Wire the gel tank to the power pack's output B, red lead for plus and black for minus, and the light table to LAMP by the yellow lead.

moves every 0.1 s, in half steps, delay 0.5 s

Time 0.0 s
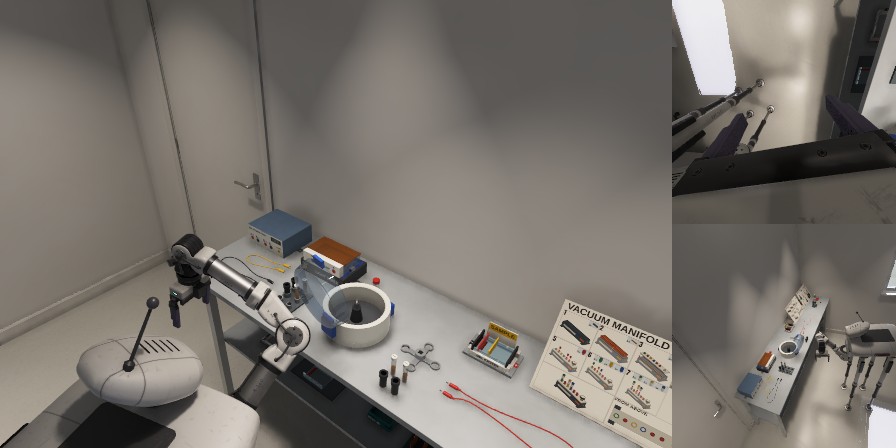C531 R396725498487599500545506589110e472715467

hold
R500496500
R500486500e500488500
R500474500e500474500
R500462500e500462500
R500452500e498456500
R500448500e496452499
R498454500e498454500
R500456500e500456500
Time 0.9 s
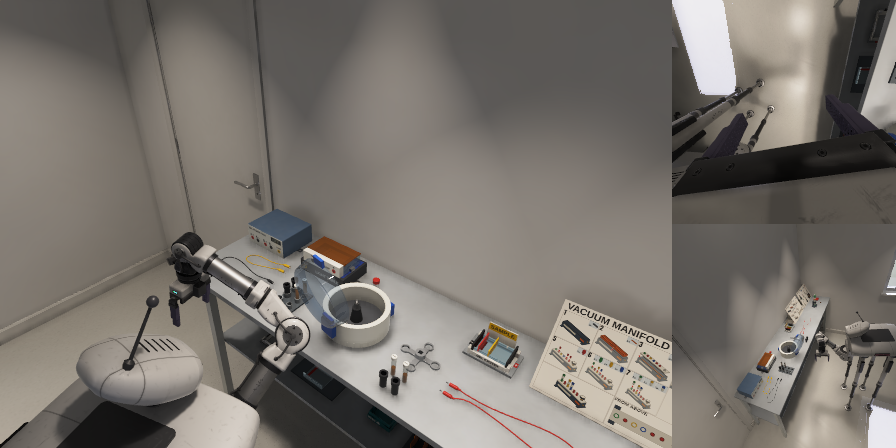C531 R396723498487599500545506589110e472714467

R500456500e500456500
R500456500e500456500
R500458500e500458500
R500462500e502460500
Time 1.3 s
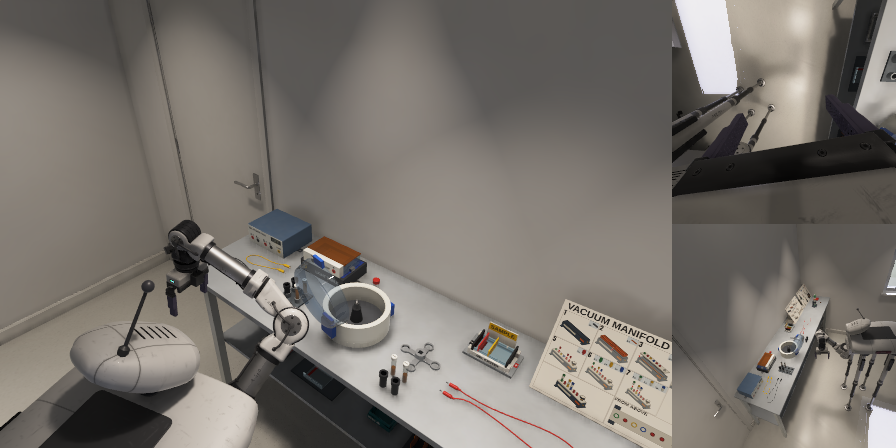C531 R396713498487599500545506589110e472705467

R500458500e500458500
R500458500e500458500
R500458500e500458500
R500460500e502460500
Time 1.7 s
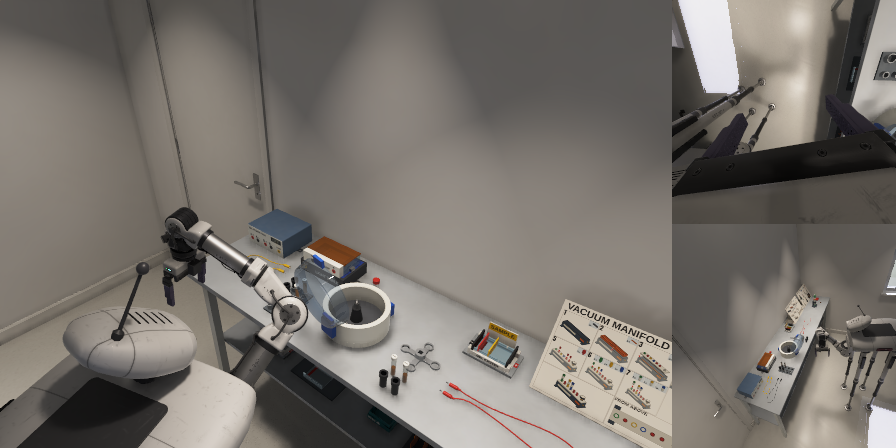C531 R396703498487599500545506589110e471696467

R500460500e502458500
R500462500e502458500
R500470500e504462501
R500482500e504476501
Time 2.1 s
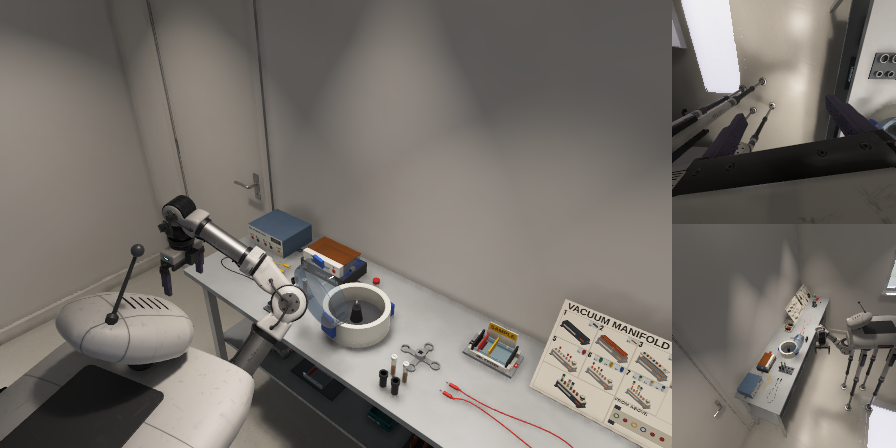C531 R396695498487599500545506589110e471687467

hold
hold
hold
hold
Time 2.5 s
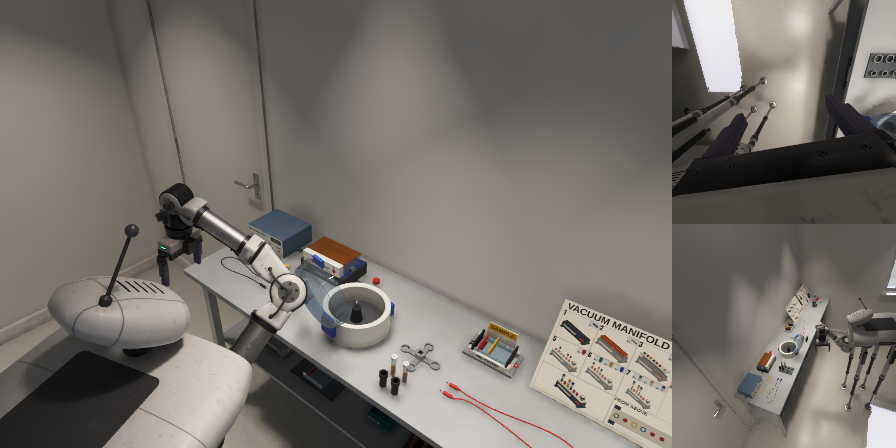C531 R396686498487599500545506589110e472678467

hold
R500498500 B501498499
B504494497
B508489494
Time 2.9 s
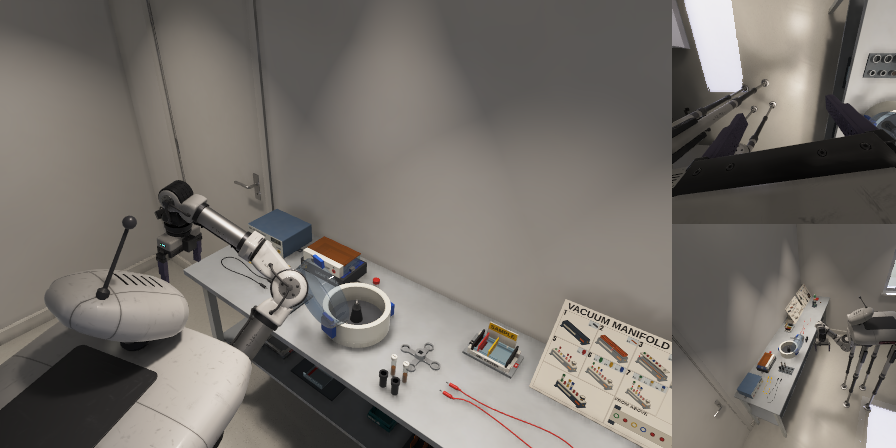C531 R396685498487599500545506589110e472675467

B512484491
B515479488
B518474486
B520470484
B523466482
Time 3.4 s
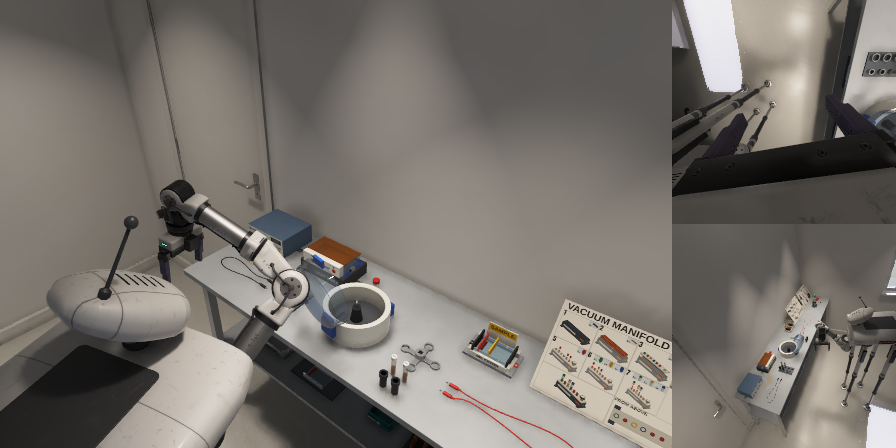C531 R399685498487599500546506589110e476675467

B525463480
B527460478
B529458477
B530456476
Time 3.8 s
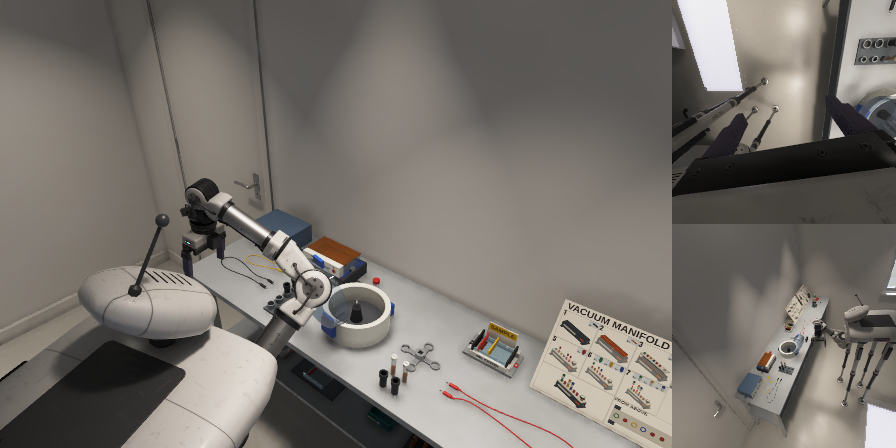C531 R414685500487599501549506587110e487675467

B530455475
B530455475
B531455476
B530456476
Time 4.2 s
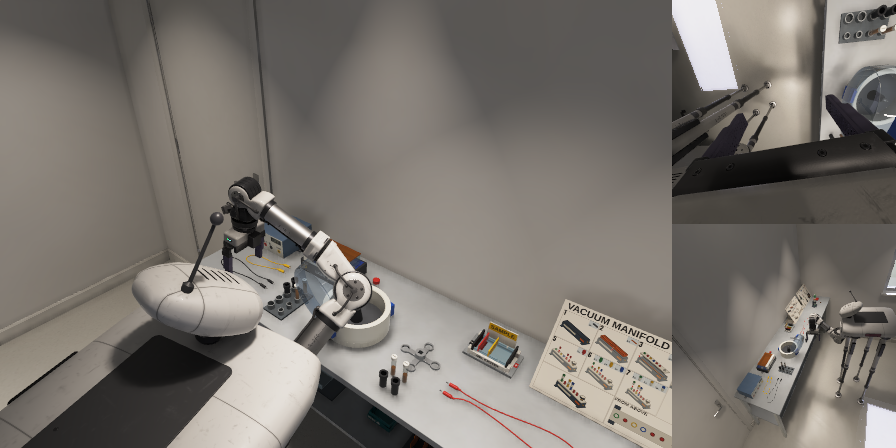C531 R446685503487599502555506583110e519675464

B529457477
B528459478
B526462479
B524465480
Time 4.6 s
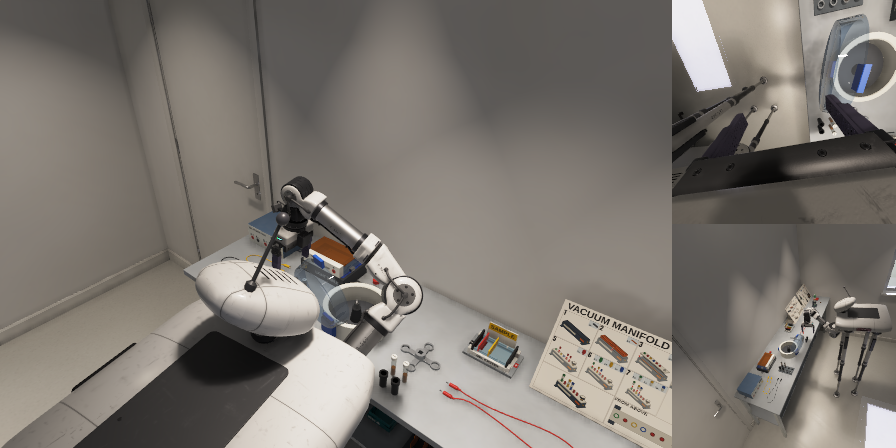C531 R474685503487599502560506580110e541675461

B522469482
B519472485
B516477488
B513481490
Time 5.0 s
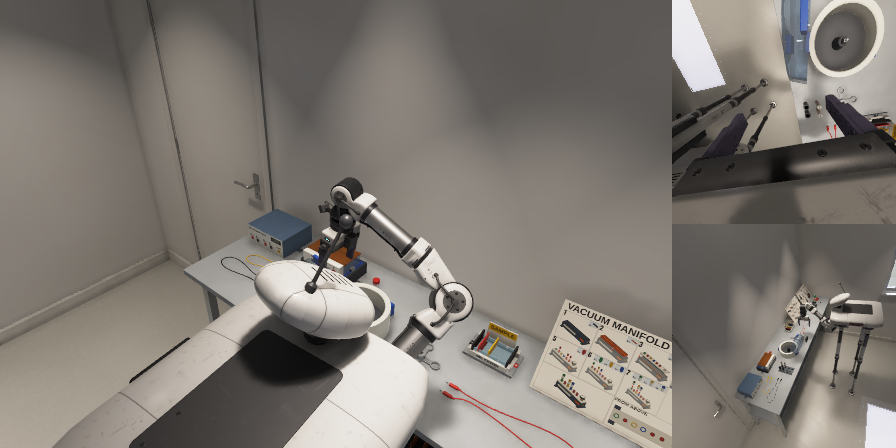C531 R509685501487599503566506575110e575675453

B509487492
B506492495
hold
hold
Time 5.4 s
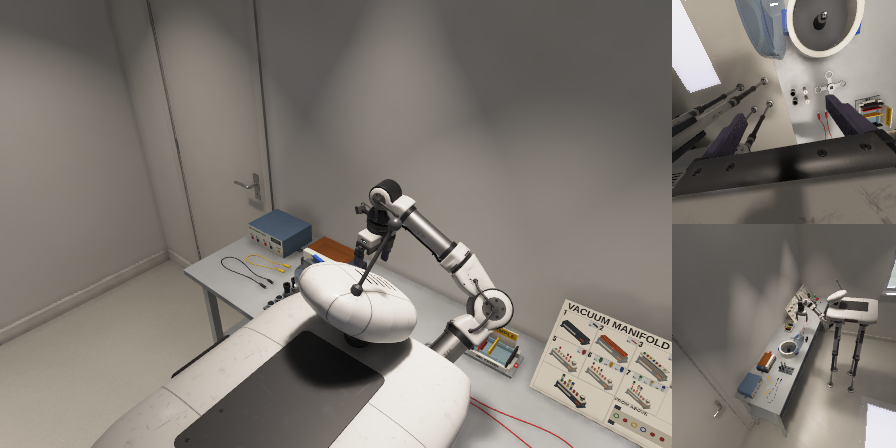C531 R529685499487599504569506572110e594675447

hold
hold
hold
hold
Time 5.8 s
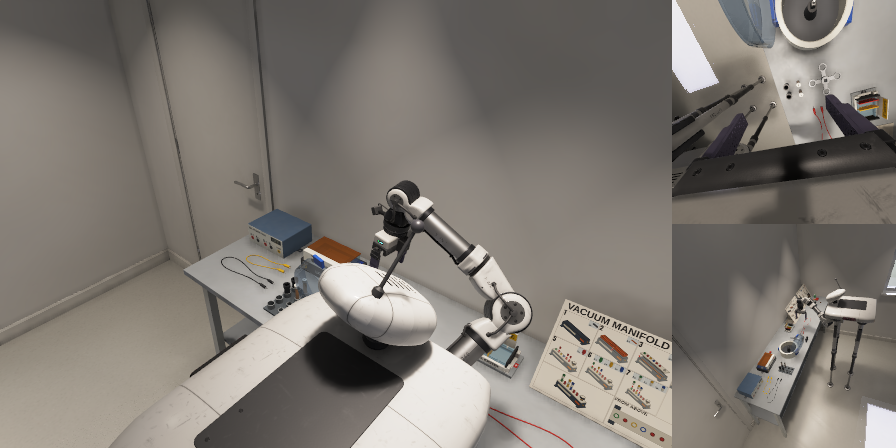C531 R536685498487599504570506571110e600675445

hold
R513518496502500502500
R528538490504500503500
R547560485507500505500
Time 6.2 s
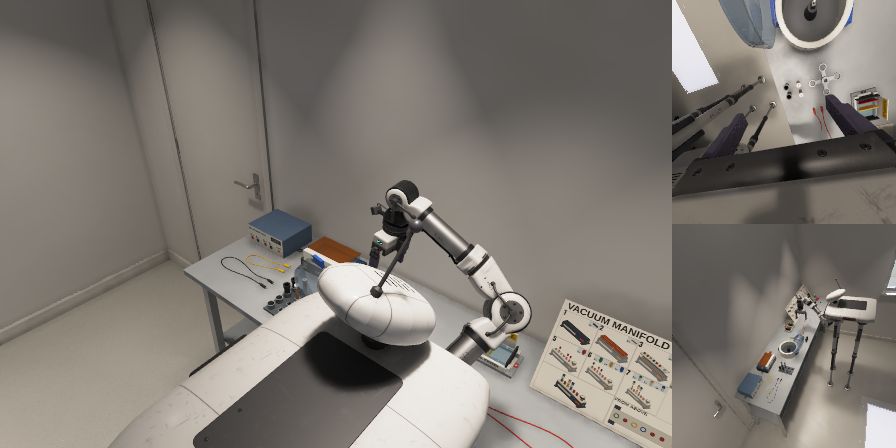C531 R536685498487599504570506571110e600675446

R557576483509498507500
R566588480511498510500e559574418
R570592479511498508500e549558392
R570592477509500507500e540558387
R570592477509498507500e535584406
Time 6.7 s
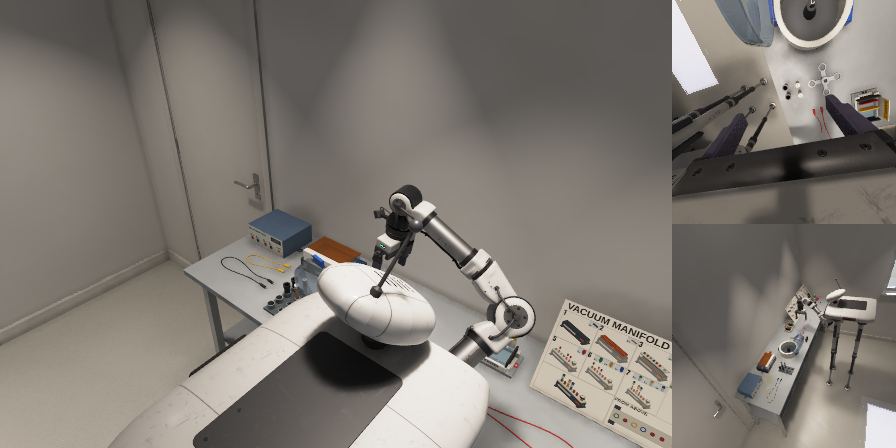C531 R539689497486599505570506571110e603679443

R570594479511498510500e529606418
R570594479511498510500e521616420
R570594477511500508500
R570594477509498507500
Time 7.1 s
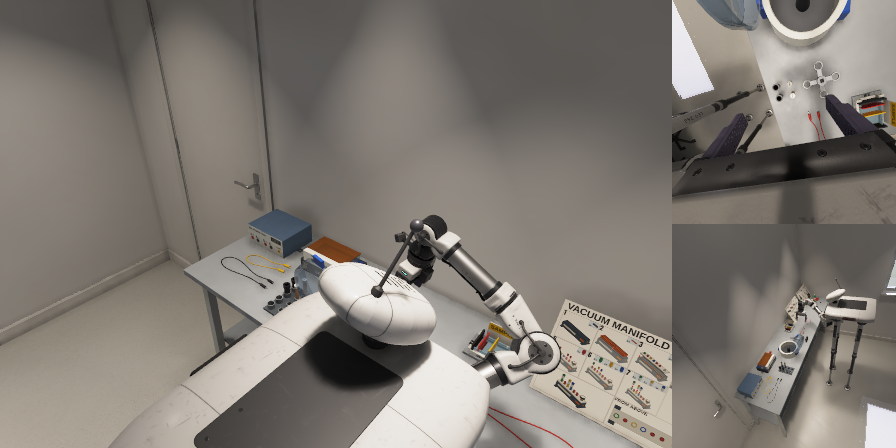C531 R552706493480597513569505572110e615693427

R570592477509498509500
R568592476509498509496
R568594476511500508500
R568594476511500508485
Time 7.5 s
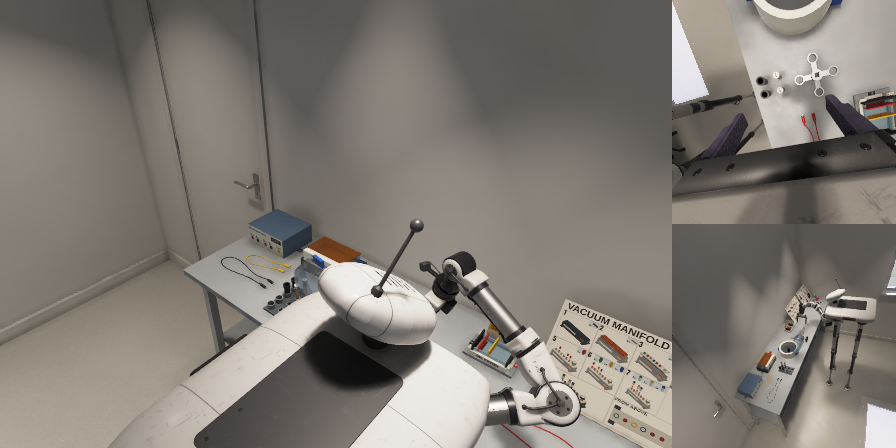C531 R566726488474594520568504573110e621714409

R568596476509498507500
R564596478509498507464
R556592480509498507500
R547586483507498507460
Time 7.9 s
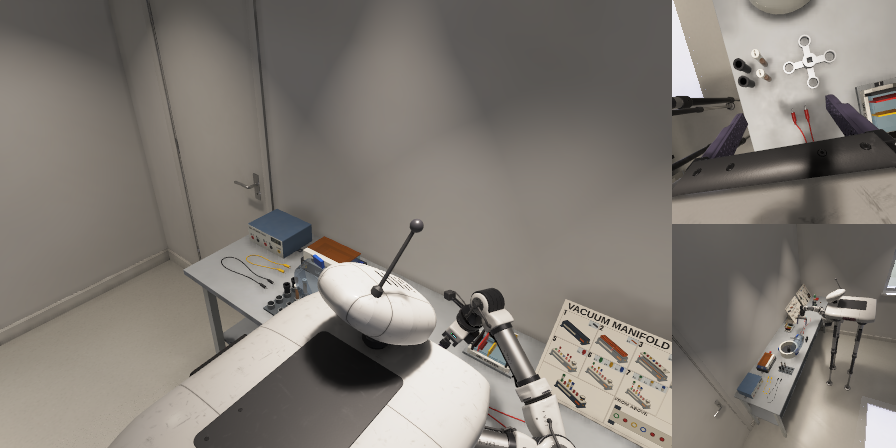C531 R581746483467590527567503574110e618738393

R534570487505498505462
R521550493504500503500
R509526497
R502508498500500500500
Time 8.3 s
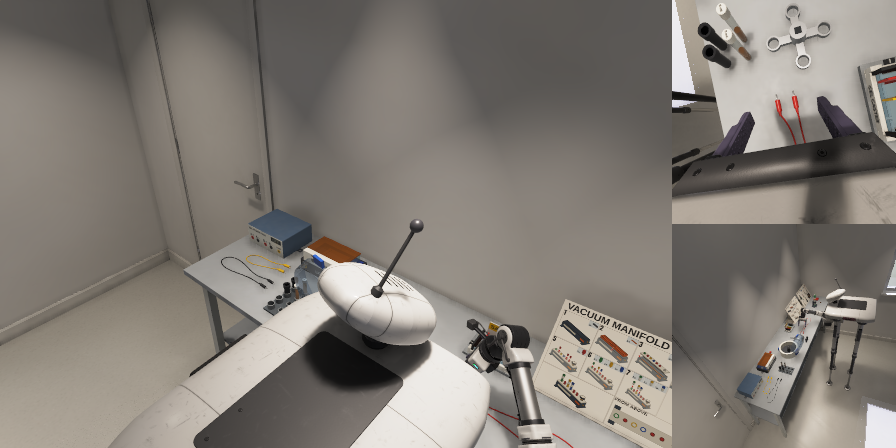C531 R595766479461586534566501575081e609758381

hold
hold
R483504516
R467510531e501516522
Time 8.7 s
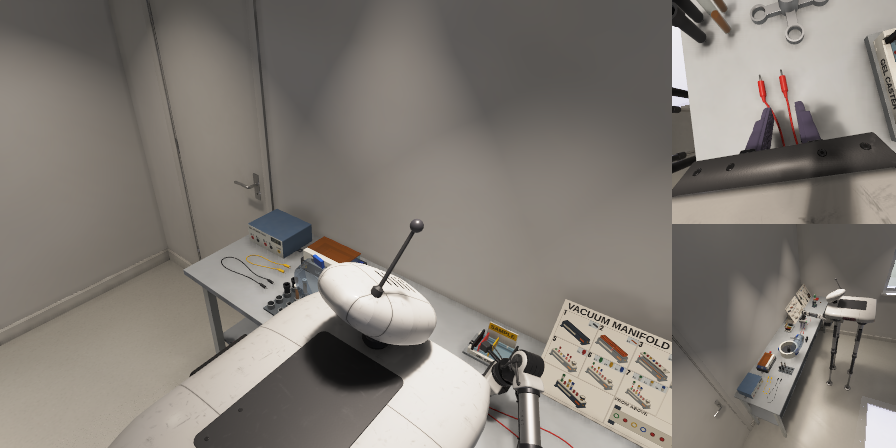C531 R603780476457582538566500575029e602768377

R457516540e502520529
R462518539
R469522530
R481524517
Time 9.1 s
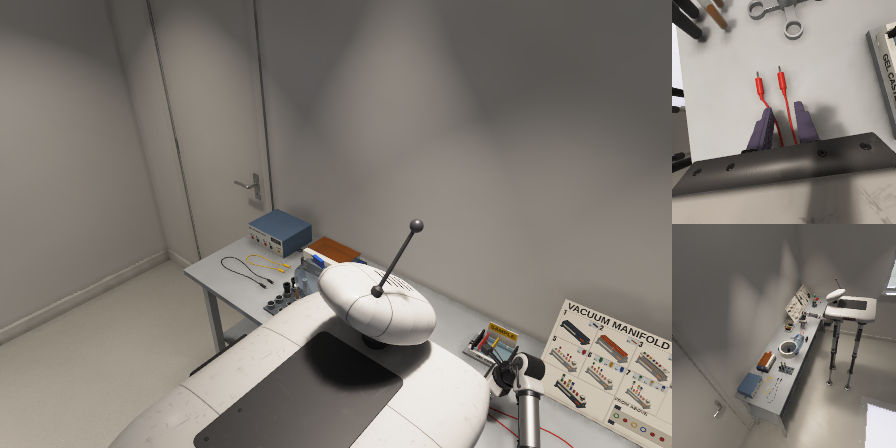C531 R603781476457582538566500575029e601768376

R491526509
R498526502
R500518500
hold
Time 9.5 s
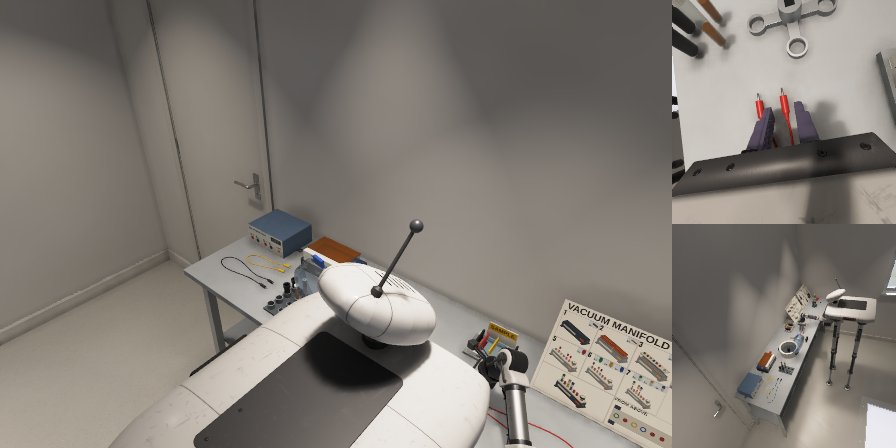C531 R594785484457582537565500576029e602771381

hold
R500502500
R500500500500500500471
hold
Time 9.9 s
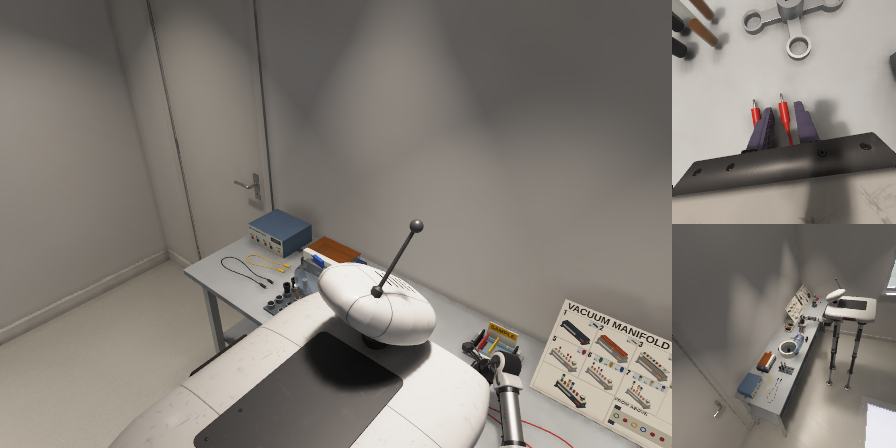C531 R593790486457582538566500575029e600774382

hold
hold
hold
hold
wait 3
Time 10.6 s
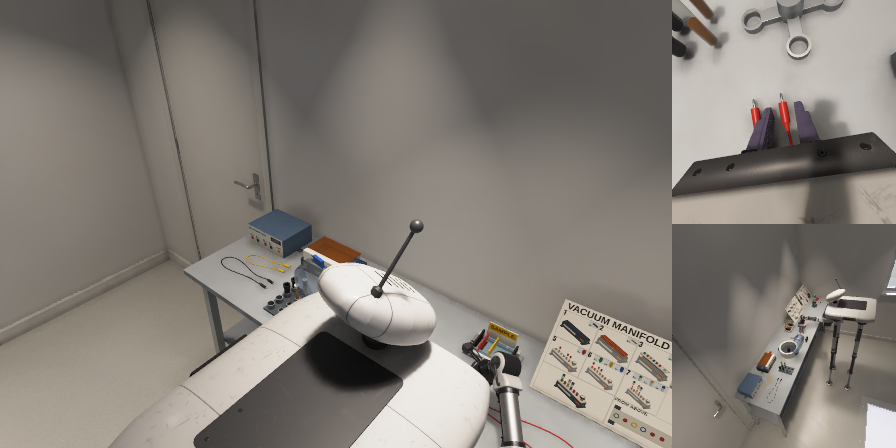C531 R593790486457582538566500575024e600774382

hold
R500488500
R500474500
R502458498502500502500
R503448496503500505500
R503440494503500505500
R503438494505498507500
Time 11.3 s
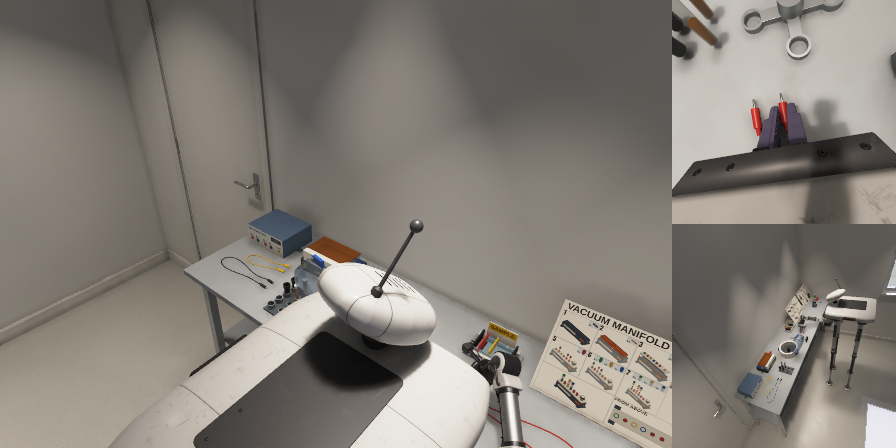C531 R593790486457582538566500575011e600774382

R503436492507498507500
R505434493507500507500
R503428492505500507500
R503420492505498507500
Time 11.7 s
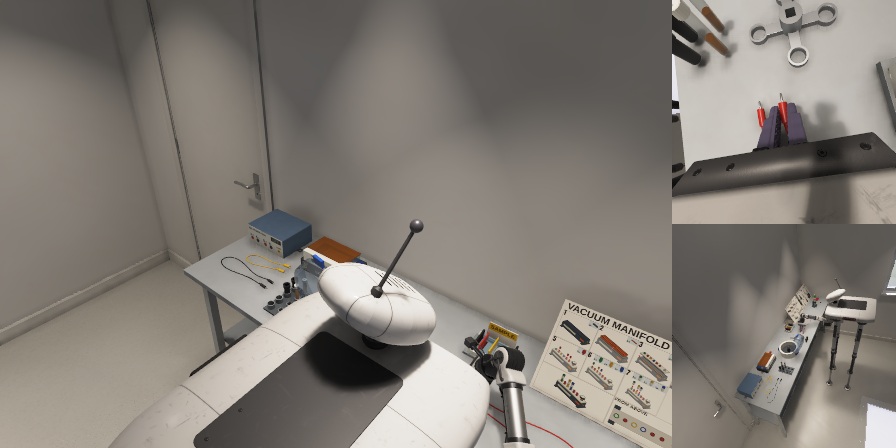C531 R593782485456581539566500575011e603771383

R506406491507498509500
R506392489509498509500
R506382489510498512500
R506376487512498514500
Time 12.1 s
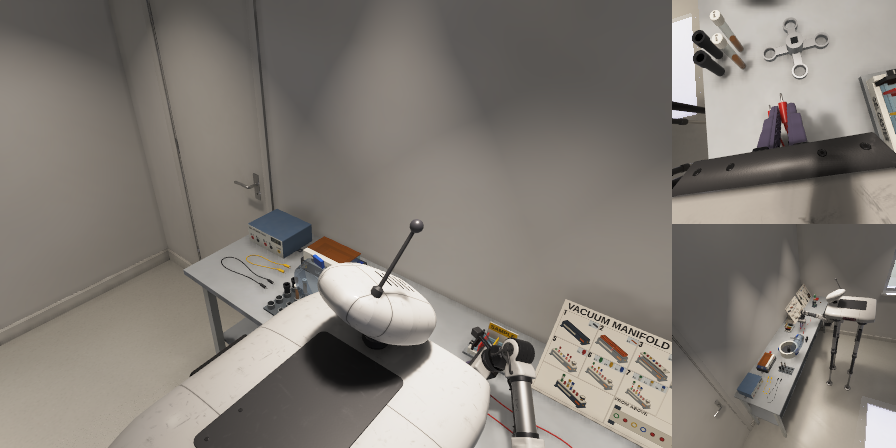C531 R594769484452577542565500576011e606766382

R508374487512498514500
R506372487512498514500
R506370487514498516500
R506370487513498518500
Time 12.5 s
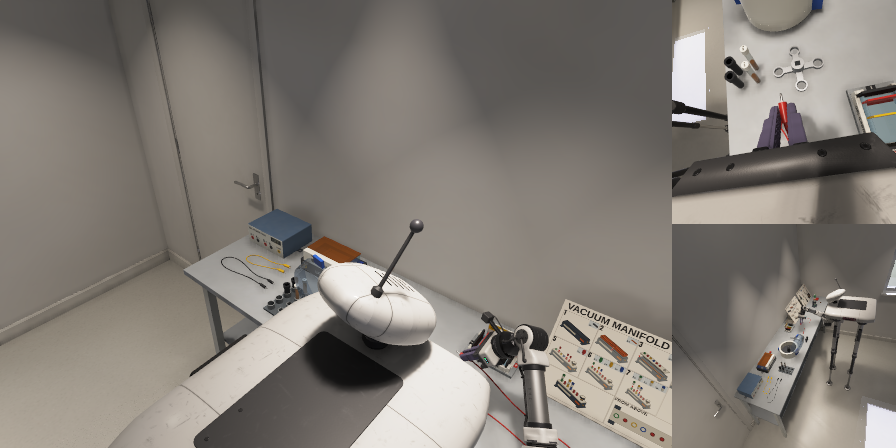C531 R595749482447572544564500577011e610757384

R506370489513498518500
R506370491515498519500
R506370491515498519500
R506370491515498521500
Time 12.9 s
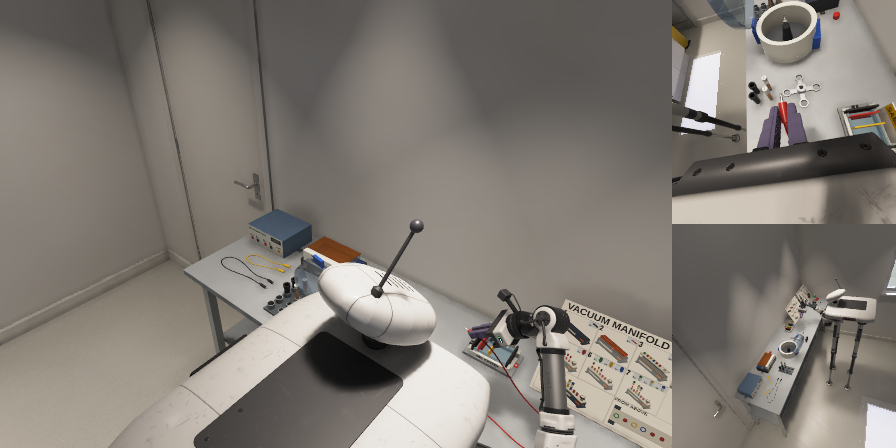C531 R596723479440563549563500578011e615746386

R505368493517498523500
R503368492517498523500
R503368494517498523500e503440523
R503368496519500523500
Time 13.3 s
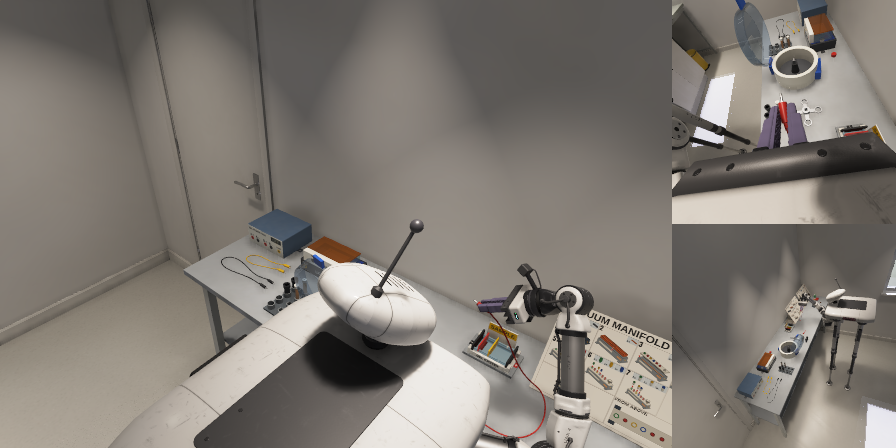C531 R598695476432550553562500579011e618734390

R503366496518500525500
R505366497518498525500
R504366499518498525500
R502366498520500527500
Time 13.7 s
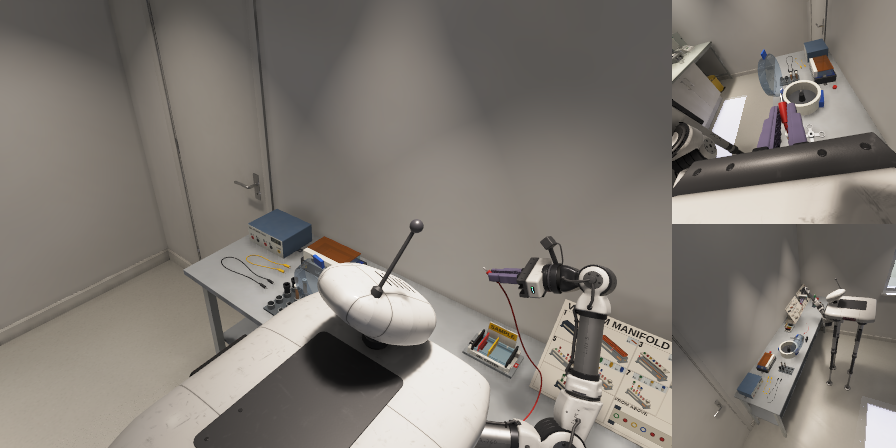C531 R598668474425534557560500580011e620722396

R503364496520500529500
R505364497520498529500
R504366499520498527500
R502366500520500527500e477438529
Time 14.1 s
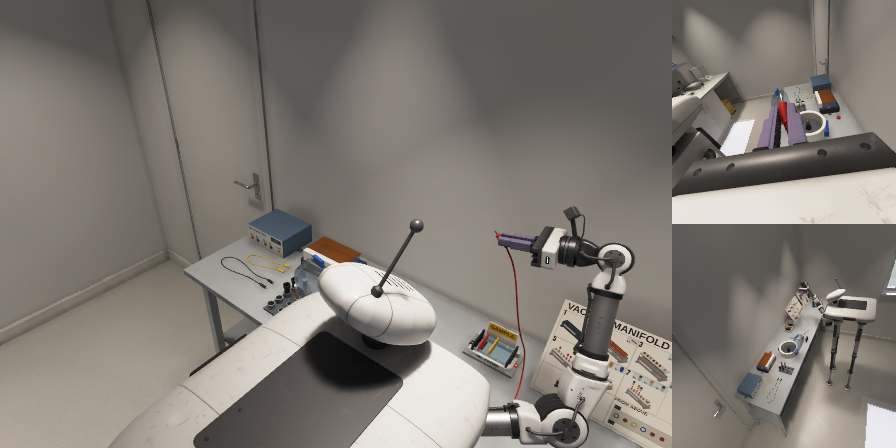C531 R599636472419511558559500581011e619706404

R491372493520500527500
R478382486518498527500
R463402480515496523500
R451422476511496518500
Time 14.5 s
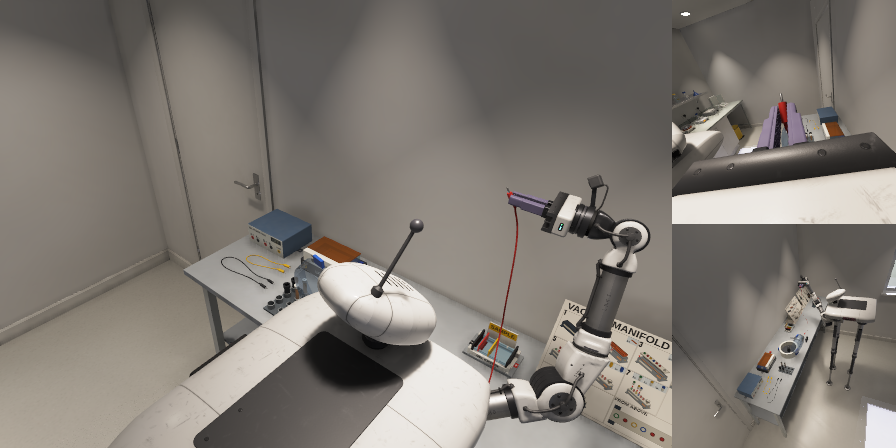C531 R599611471419490557557500582011e617697409

R445430473510496516500
R446432471510494516500
R447434474510494516500
R451436476510494516500
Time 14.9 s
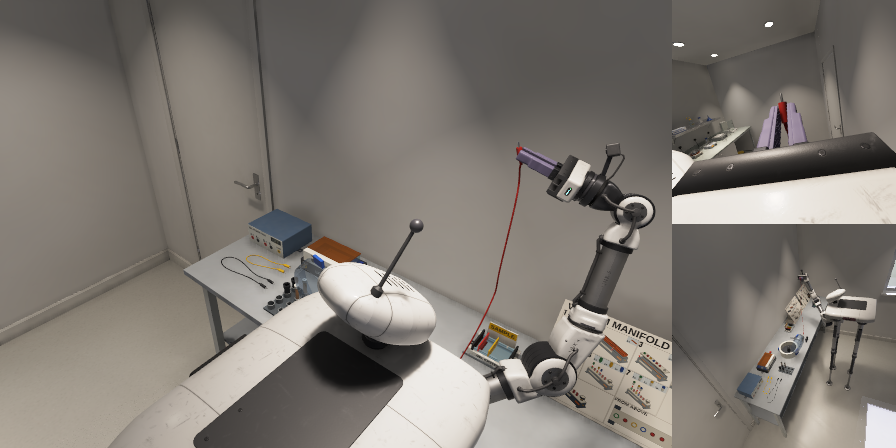C531 R597585469422468553556500583011e613685414

R455438477508496513500
R455446477506496511500
R455462475505496509500
R453478476503496507500
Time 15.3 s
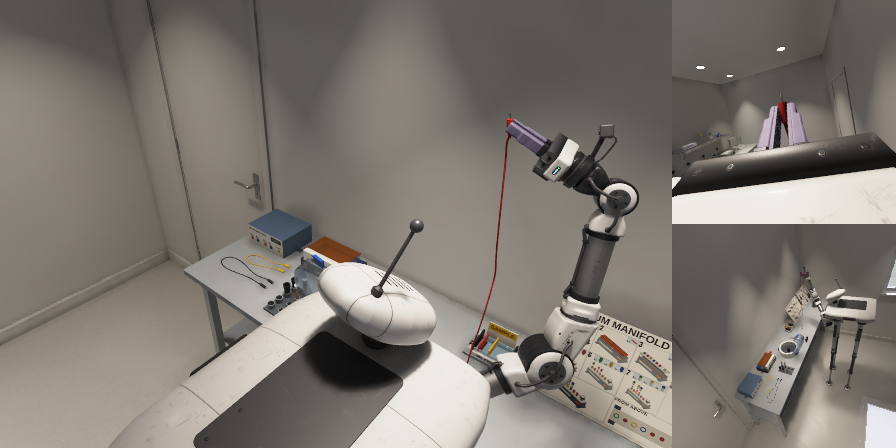C531 R586569463424455547553500585011e611681415

R449490476502496502500
R445496475502496500500
R443500475502494500500
R447500476
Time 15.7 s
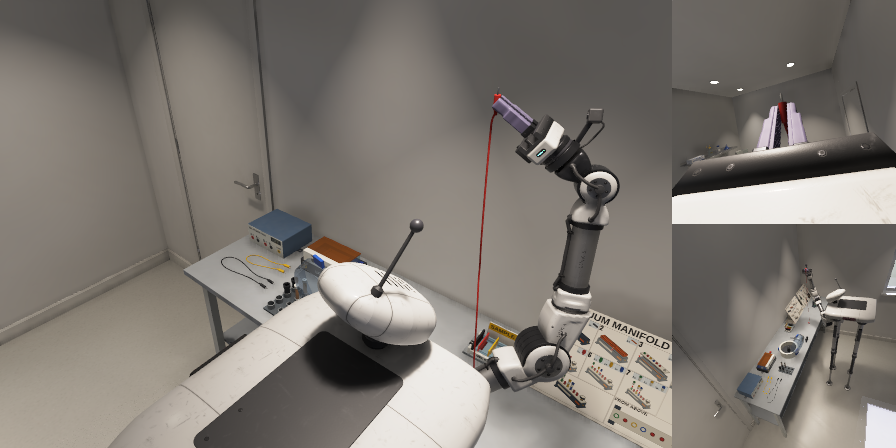C531 R576556458427445542550500587011e608676415

R457500479500496500500
R466500485
R479500491500498500500
R489500494
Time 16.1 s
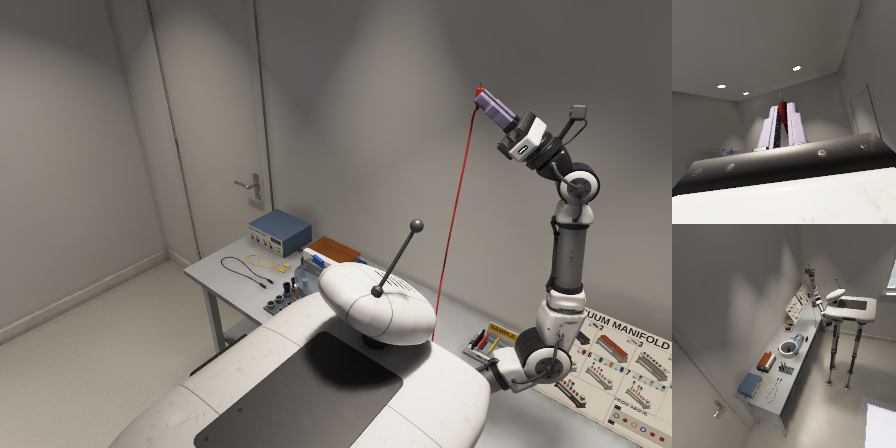C531 R565553453428443539547500588011e607675413

R496500497
hold
hold
hold
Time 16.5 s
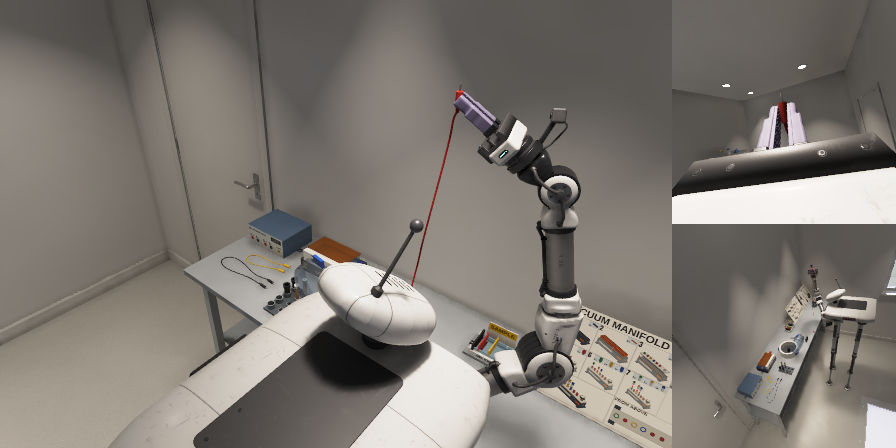C531 R556553449427443536545500589011e607675410

hold
hold
hold
hold
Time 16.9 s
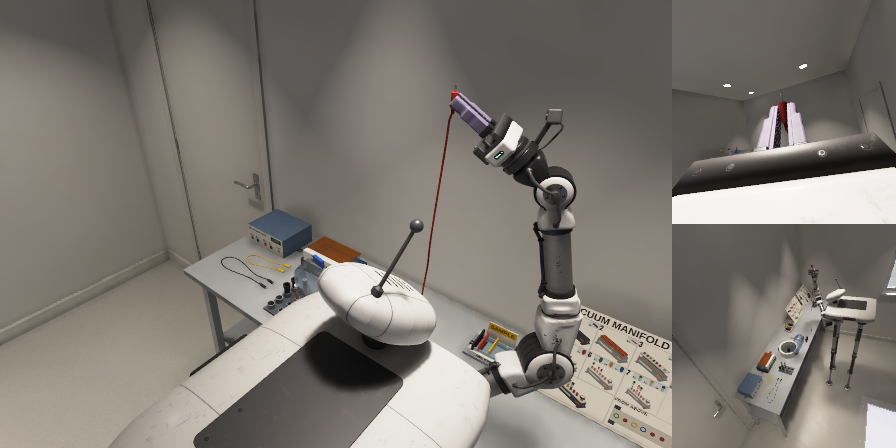C531 R554553448427443536544500590011e607675410

hold
hold
hold
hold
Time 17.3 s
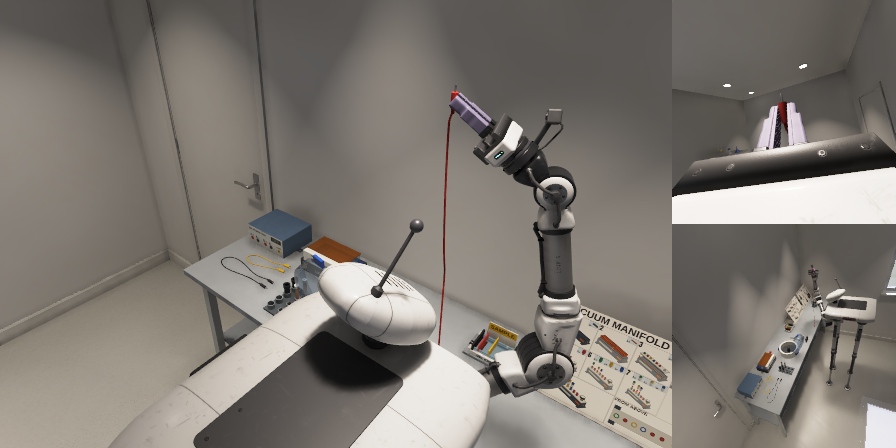C531 R554553448427443536544500590011e607675410

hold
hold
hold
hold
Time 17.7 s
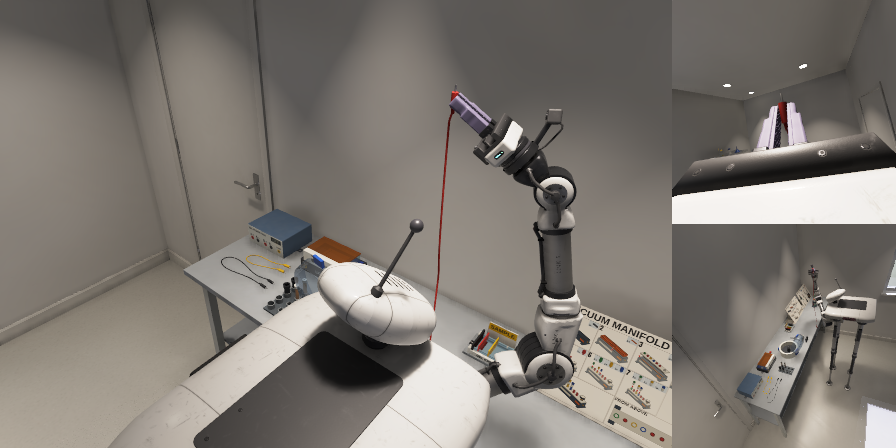C531 R554553448427443536544500590011e607675410

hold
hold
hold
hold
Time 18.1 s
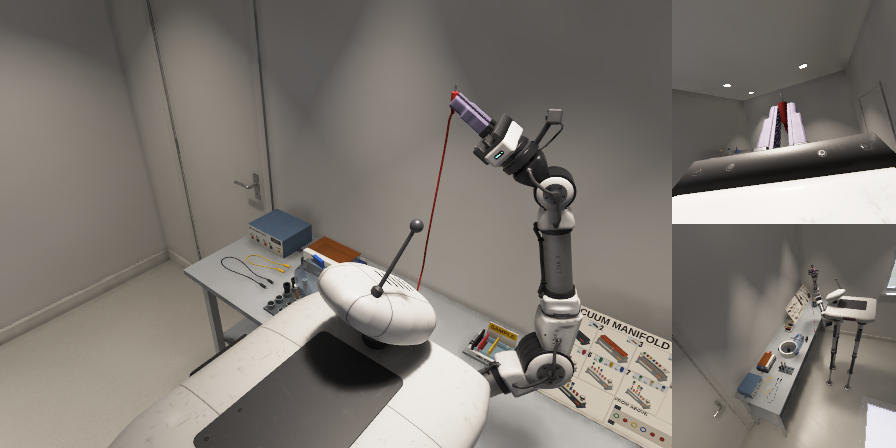C531 R554553448427443536544500590011e607675410

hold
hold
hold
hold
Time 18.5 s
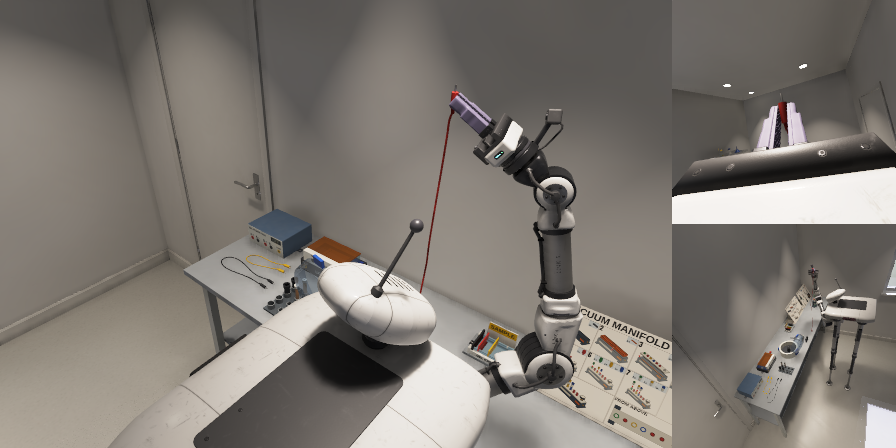C531 R554553448427443536544500590011e607675410

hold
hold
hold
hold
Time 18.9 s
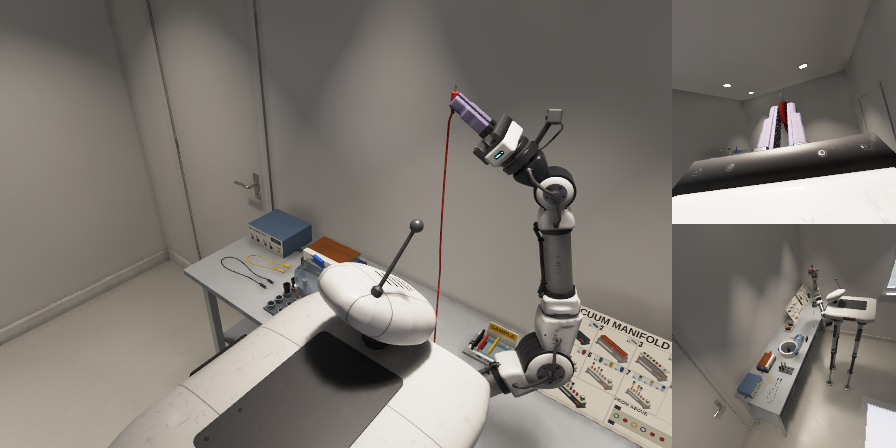C531 R554553448427443536544500590011e607675410

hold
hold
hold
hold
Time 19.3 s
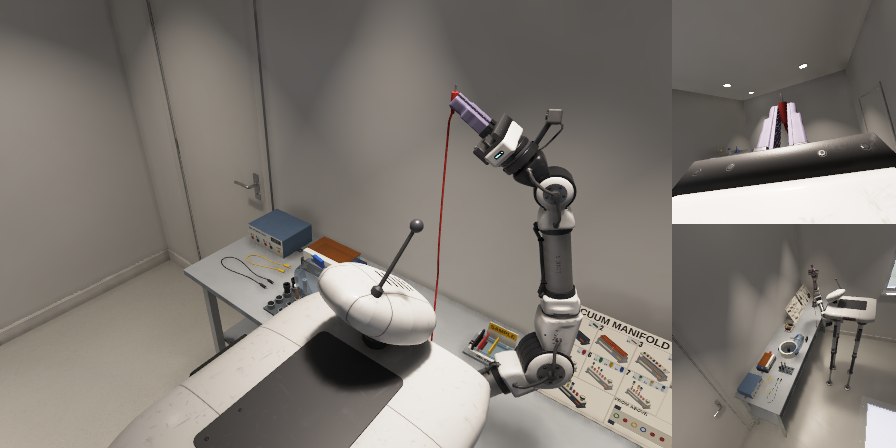C531 R554553448427443536544500590011e607675410

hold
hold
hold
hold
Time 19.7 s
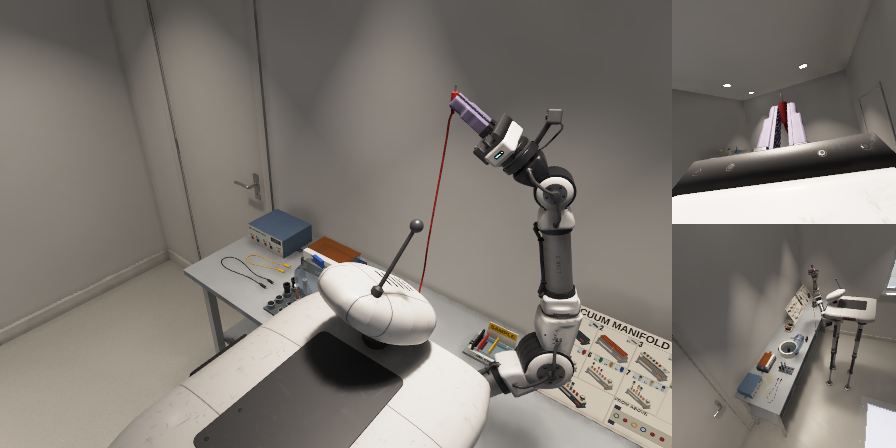C531 R554553448427443536544500590011e607675410

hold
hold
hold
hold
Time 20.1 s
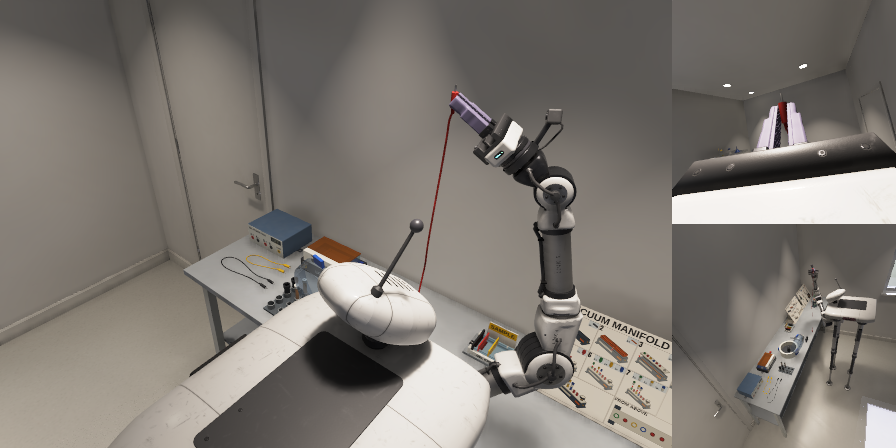C531 R554553448427443536544500590011e607675410

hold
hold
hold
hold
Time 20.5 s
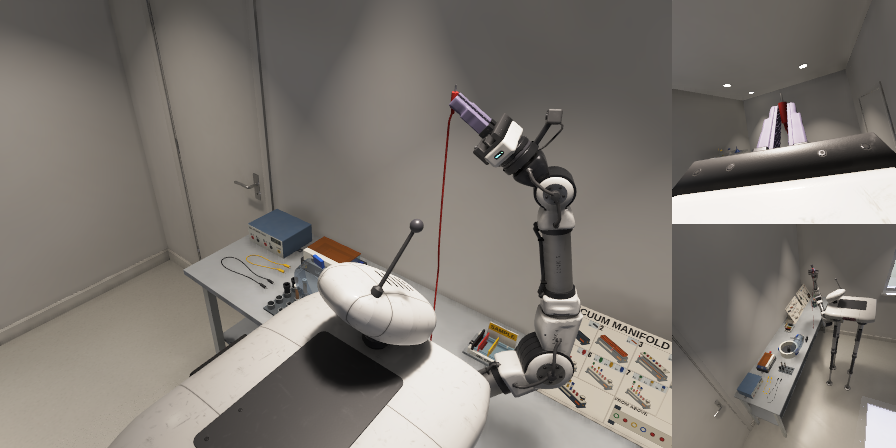C531 R554553448427443536544500590011e607675410

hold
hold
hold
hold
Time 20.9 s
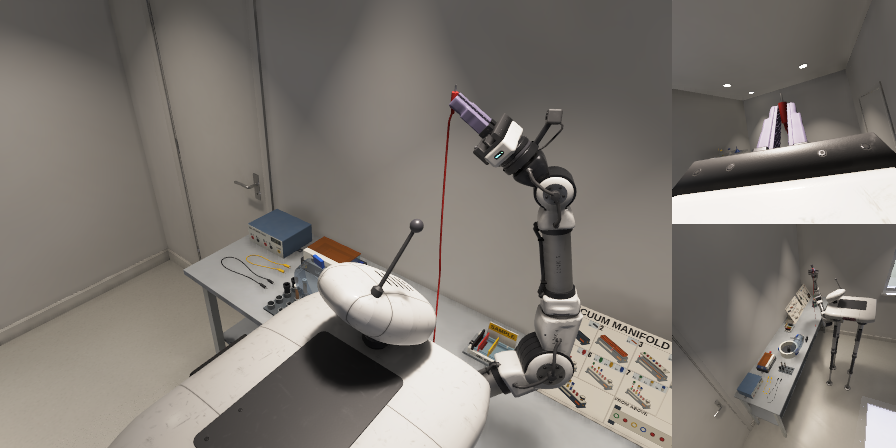C531 R554553448427443536544500590011e607675410

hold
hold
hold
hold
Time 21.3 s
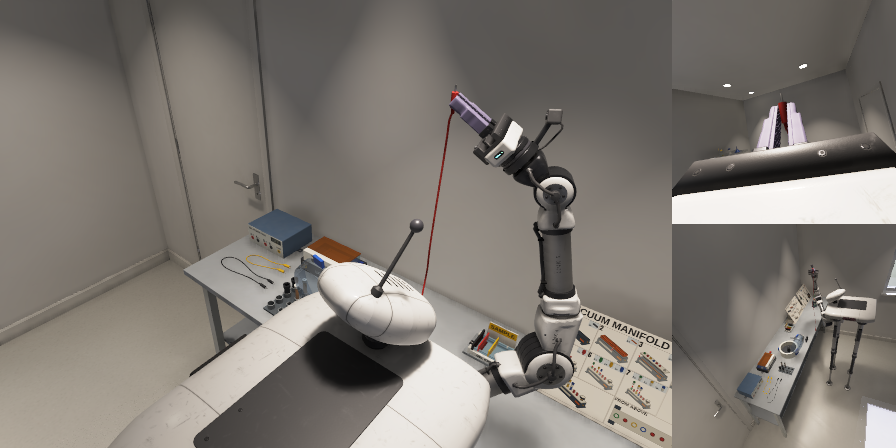C531 R554553448427443536544500590011e607675410

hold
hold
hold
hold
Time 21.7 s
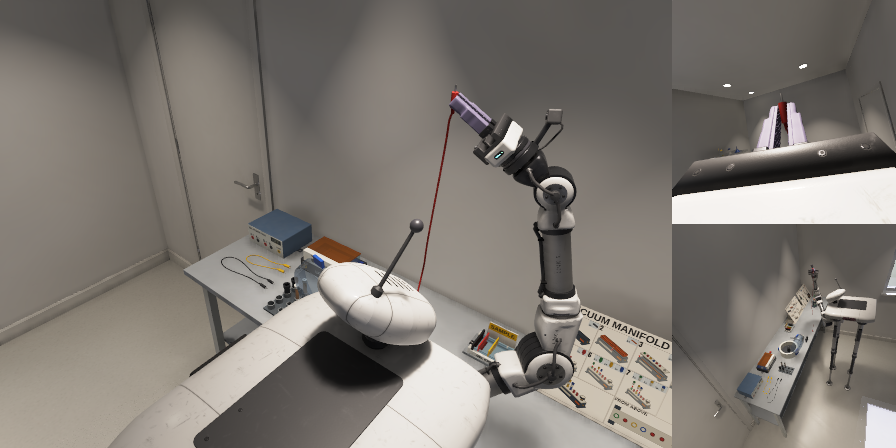C531 R554553448427443536544500590011e607675410

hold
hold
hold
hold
